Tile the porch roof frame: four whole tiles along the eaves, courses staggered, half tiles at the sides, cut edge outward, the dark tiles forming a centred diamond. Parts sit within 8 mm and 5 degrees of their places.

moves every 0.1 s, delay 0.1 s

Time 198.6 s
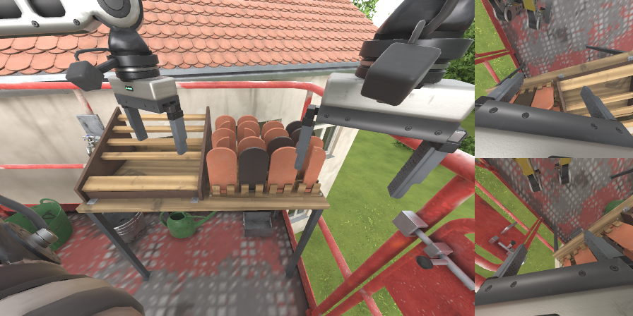C535 R536538293500600500412500547110e593494250 L458542323500600500412500547110e394495289 E528535

hold
R500498500 L500498500
R500491500e500491500 L500491500e500491500
R500483500e500482500 L500483500e500482500
R500476500e500477500 L500476500e500477500
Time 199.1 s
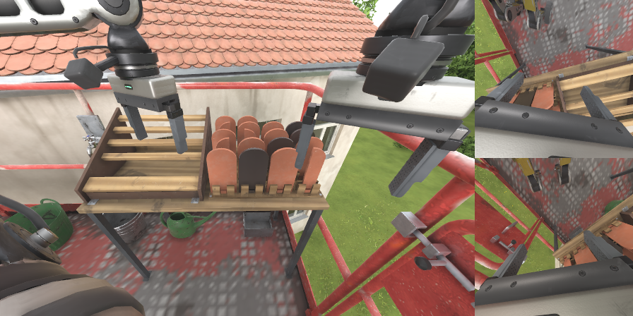C535 R536537293500600500412500547110e593495250 L458541323500600500412500547110e394496289 E528535

R500473500e499477500 L500473500e501476499
R500475500e499478500 L500475500e501477499
R500479500e500479500 L500479500e500479500
R500480500e500479500 L500480500e500480500
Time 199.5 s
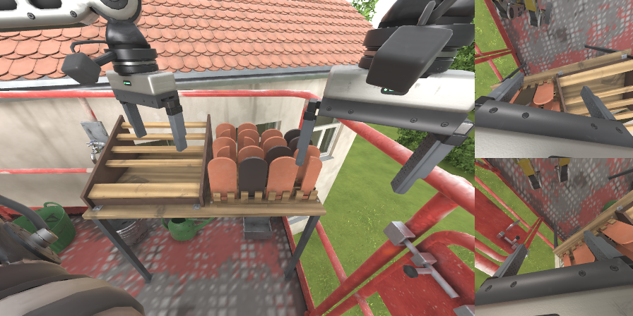C535 R536536293500600500412500547110e592494250 L458540323500600500412500547110e395495289 E528535

R500481500e500480500 L500481500e500480500
R500484500e501481500 L500484500e499482501
R500490500e502485501 L500490500e499486502
hold
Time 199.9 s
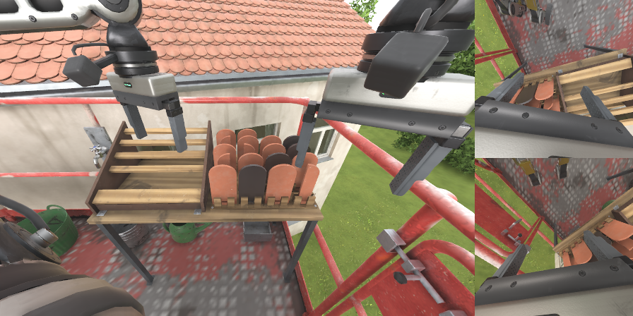C535 R536537293500600500412500547110e592494250 L458541323500600500412500547110e395496289 E528535

hold
hold
hold
hold
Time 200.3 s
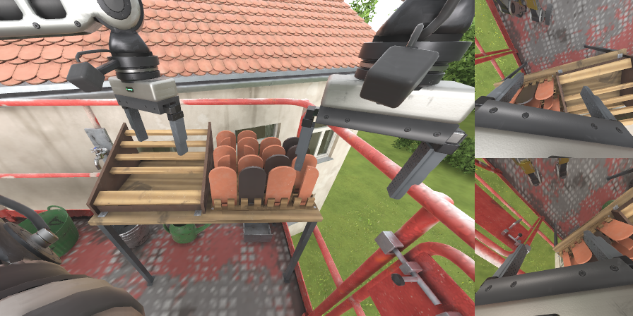C535 R536538293500600500412500547110e593494250 L458542323500600500412500547110e394495290 E528535

B500500501
B500500506
B500500512
B500500519
B500500526
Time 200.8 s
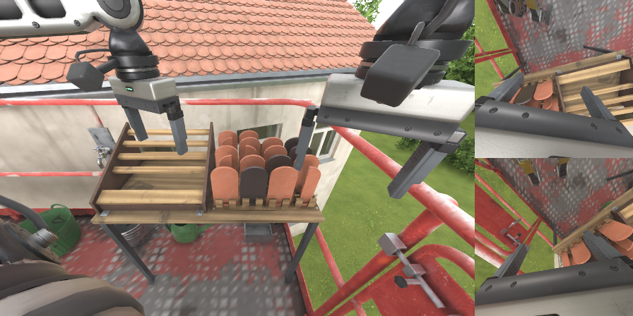C535 R536538293500600500412500547110e592494250 L458542323500600500412500547110e394495289 E528535

B500500532
L499500500 B500500538
R499500500 B500500544
B500500549
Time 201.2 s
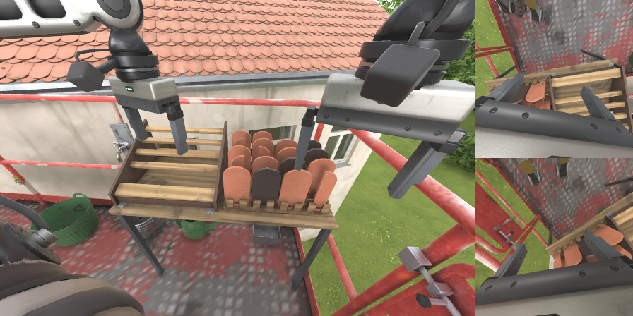C535 R536538293500600500412500547110e592494251 L458542323500600500412500547110e393495288 E528535

B500500554
L500500499 B500500560
B500500565
B500500569
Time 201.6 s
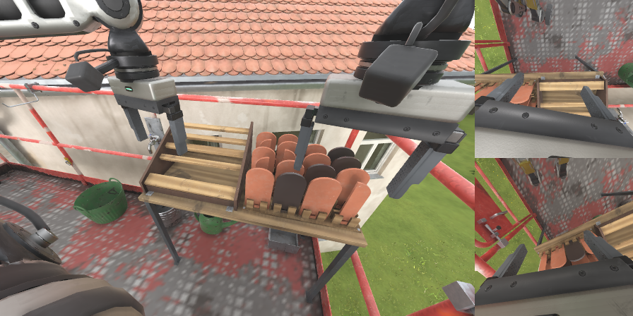C535 R536538293500600500412500547110e592494252 L457542323500600500412500547110e392496287 E528535

L499500500 B500500572
B500500575
B500500578
B500500581
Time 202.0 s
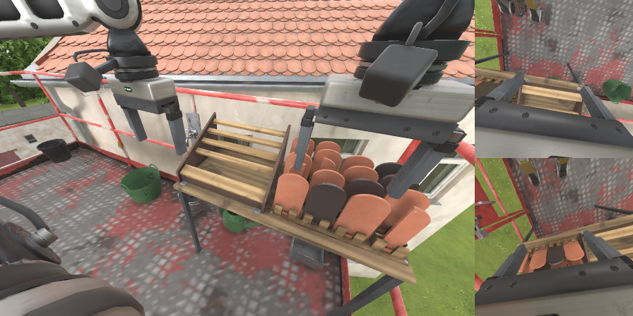C535 R536538293500600500412500547110e592494250 L457542323500600500412500547110e394496289 E528535

B500500584
B500500585
R499500500 B500500586
B500500586
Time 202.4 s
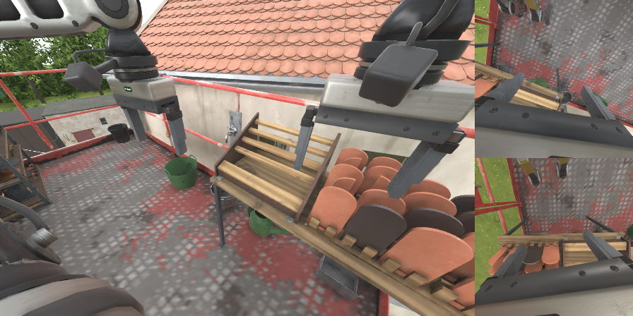C535 R536538293500600500412500547110e592494250 L457542323500600500412500547110e394496289 E528535

B500500586
B500500585
B500500584
B500500583
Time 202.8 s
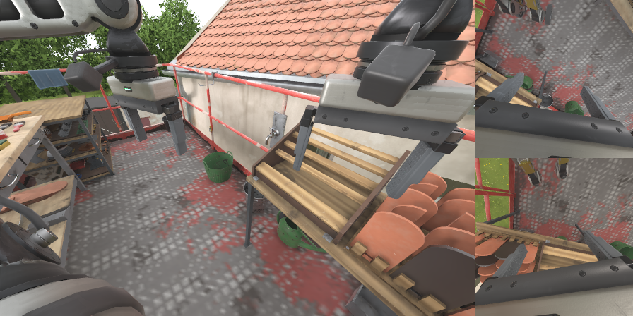C535 R535538293500600500412500547110e592494250 L457542323500600500412500547110e394496289 E528535

B500500581
B500500578
B500500575
R501500500 B500500572
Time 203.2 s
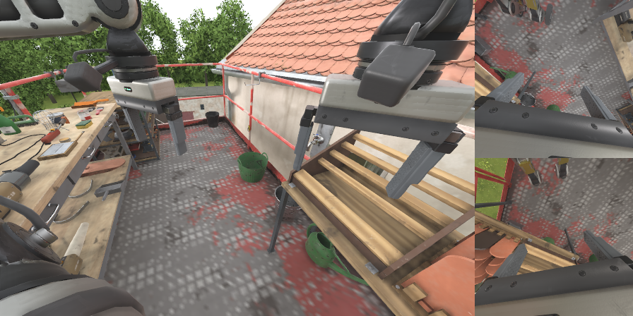C535 R536538293500600500412500547110e592494250 L457542323500600500412500547110e394496289 E528535

B500500568
B500500563
B500500559
B500500554
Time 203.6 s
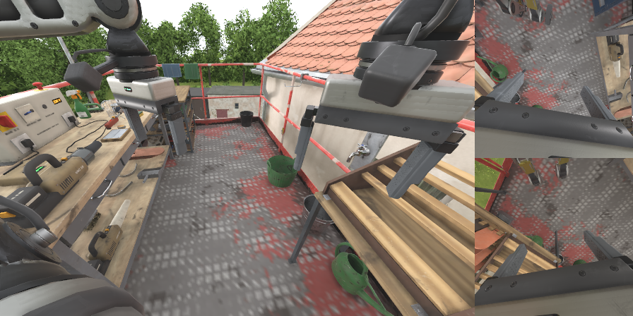C535 R536538293500600500412500547110e593494250 L457542323500600500412500547110e394496289 E528535

B500500548
L501500500 B500500542
B500500537
B500500531
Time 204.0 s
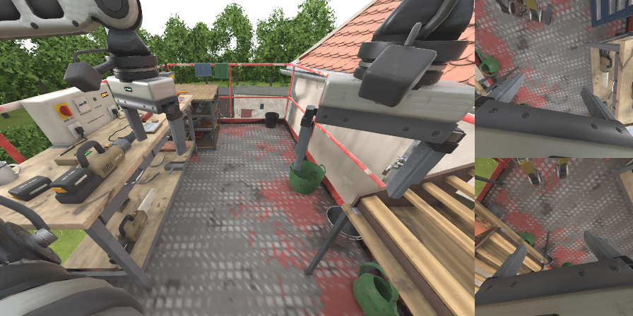C535 R536538293500600500412500547110e593494250 L457542323500600500412500547110e394496289 E528535

B500500525
B500500518
R501500499 L501500500 B500500511
hold
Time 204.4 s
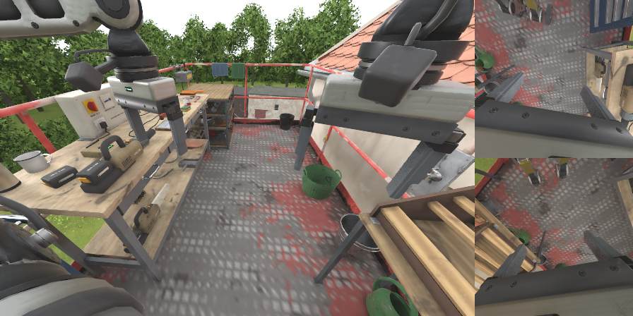C535 R536538293500600500412500547110e593494250 L457542323500600500412500547110e394496290 E528535

B505500501
B516500500
R501500502 B529500500
B540500500
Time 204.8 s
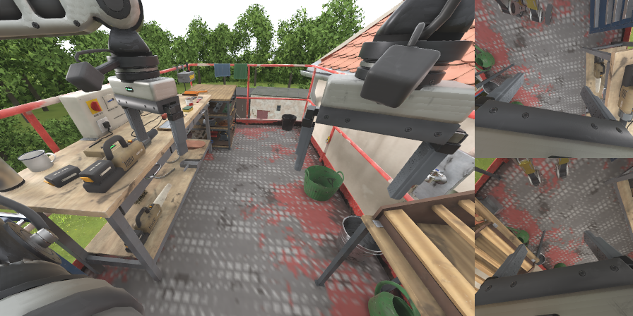C535 R536538293500600500412500547110e593494251 L458542323500600500412500547110e395496290 E528535

B549500500
B557500500
L500500501 B563500500
B565500500
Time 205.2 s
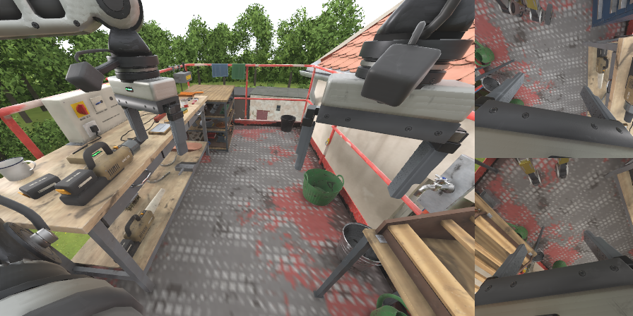C535 R536538293500600500412500547110e593494250 L458542323500600500412500547110e395496290 E528535

B565500500
B564500501
B560500501
B553500500
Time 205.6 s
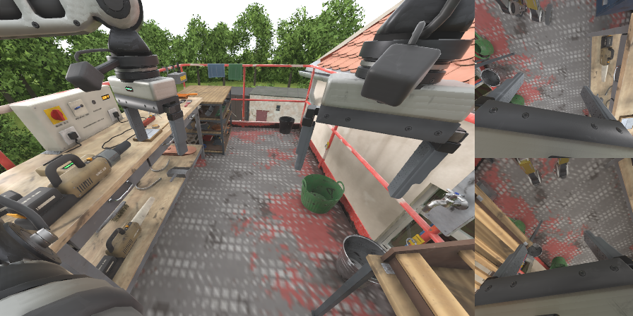C535 R536538293500600500412500547110e593494250 L458542323500600500412500547110e394495290 E528535

B544500499
B534500500
B522500500
B510500500
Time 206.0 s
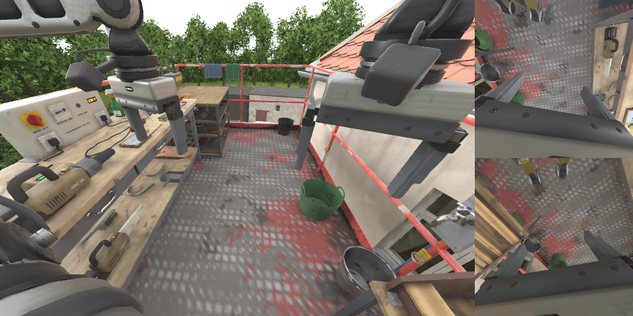C535 R536538293500600500412500547110e592494250 L458542323500600500412500547110e394495289 E528535

B502500496
B499500489
B500500479
L502500501 B501500469
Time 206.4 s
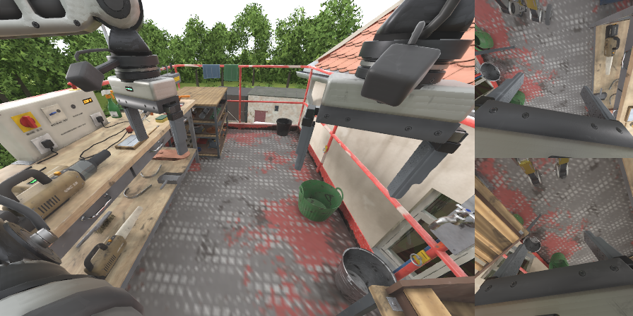C535 R536538293500600500412500547110e593494250 L458542323500600500412500547110e395495290 E528535

B501500460
B501500451
B502500444
R501500500 B502500437
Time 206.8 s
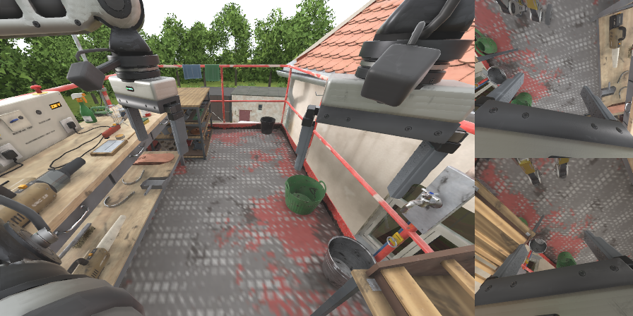C535 R536538293500600500412500547110e593494250 L458542323500600500412500547110e395495290 E528535

B502500431
R501500499 L501500500 B502500426
B502500422
B501500420
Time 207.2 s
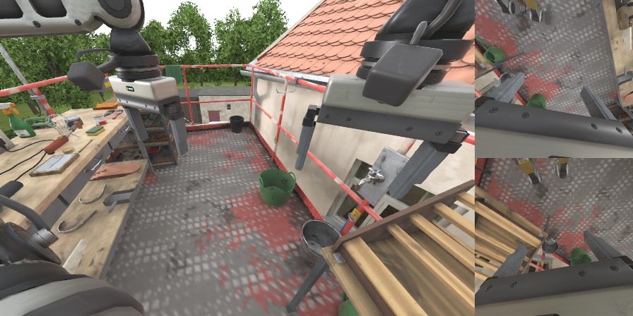C535 R536538293500600500412500547110e594494247 L458542323500600500412500547110e397495292 E528535

B501500418
B502500418
B502500419
B502500421
